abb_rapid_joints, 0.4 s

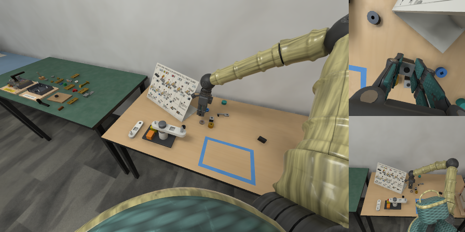R joints 130 46 24 107 -70 -51 -11, 702 -379 89, 1 1 -100, 75 -66 0, 27. Torso joints 647. Base. Head -16 45. Camera 129 -24 698, 68 -19 -71, -27 -96 0
MoveAbsJ [130.4,46.3,23.5,107.3,-69.6,-50.7,-11.1], vmax, fine, tool0;
g_MoveTo 27.4;
Set_torso [646.8];
Set_base [0.0,0.0,0.0];
Set_head [-15.9,45.0];

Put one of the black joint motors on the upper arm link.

MoveAbsJ [134.7,41.9,26.1,116.0,-69.0,-51.1,-2.3], vmax, fine, tool0;
g_MoveTo 18.2;
Set_torso [648.0];
Set_head [-15.8,45.0];
